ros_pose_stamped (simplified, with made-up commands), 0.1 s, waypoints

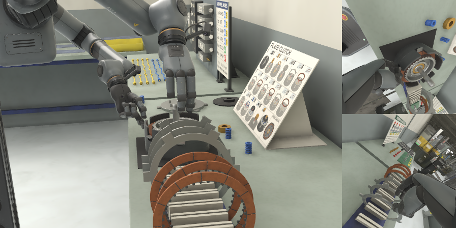R 374 -502 229, -1 1 -100, -21 -98 -1, 19, tips 16 29 123, 25 65 125, 6 65 125, -13 40 67. L 359 -135 122, 19 -98 7, 0 7 100, 0, tips 35 -78 95, 29 -110 121, 6 -40 65, -13 -38 59. Base. Camera 66 -1381 493, 29 91 -29, 95 -31 -4
right_pose: {position: {x: 0.3737, y: -0.5024, z: 0.2293}, orientation: {x: -0.994, y: 0.107, z: 0.005, w: 0.004}}
right_gripper: {position: 0.0194}
right_thumb: {thumb_x: 0.0165, thumb_y: 0.0291, thumb_z: 0.1233}
right_index: {index_x: 0.0252, index_y: 0.0654, index_z: 0.1246}
right_middle: {middle_x: 0.0056, middle_y: 0.0647, middle_z: 0.1249}
right_ring: {ring_x: -0.0131, ring_y: 0.0403, ring_z: 0.0667}
left_pose: {position: {x: 0.3586, y: -0.1349, z: 0.1224}, orientation: {x: 0.679, y: 0.070, z: 0.068, w: 0.728}}
left_gripper: {position: 0.0000}
left_thumb: {thumb_x: 0.0355, thumb_y: -0.0775, thumb_z: 0.0948}
left_index: {index_x: 0.0295, index_y: -0.1098, index_z: 0.1208}
left_middle: {middle_x: 0.0056, middle_y: -0.0403, middle_z: 0.0646}
left_ring: {ring_x: -0.0130, ring_y: -0.0377, ring_z: 0.0590}
base: {forward: 0.0000, left: 0.0000, turn_left: 0.000}

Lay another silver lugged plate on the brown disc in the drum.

right_pose: {position: {x: 0.3752, y: -0.5030, z: 0.2091}, orientation: {x: -0.994, y: 0.107, z: 0.004, w: 0.004}}
right_gripper: {position: 0.0199}
right_thumb: {thumb_x: 0.0166, thumb_y: 0.0289, thumb_z: 0.1233}
right_index: {index_x: 0.0248, index_y: 0.0654, index_z: 0.1245}
right_middle: {middle_x: 0.0056, middle_y: 0.0648, middle_z: 0.1249}
right_ring: {ring_x: -0.0134, ring_y: 0.0408, ring_z: 0.0651}
left_pose: {position: {x: 0.3583, y: -0.1348, z: 0.1224}, orientation: {x: 0.678, y: 0.069, z: 0.068, w: 0.728}}
left_thumb: {thumb_x: 0.0352, thumb_y: -0.0773, thumb_z: 0.0951}
left_index: {index_x: 0.0298, index_y: -0.1082, index_z: 0.1209}
left_middle: {middle_x: 0.0056, middle_y: -0.0394, middle_z: 0.0654}
left_ring: {ring_x: -0.0128, ring_y: -0.0377, ring_z: 0.0589}
base: {forward: -0.0001, left: 0.0000, turn_left: 0.000}
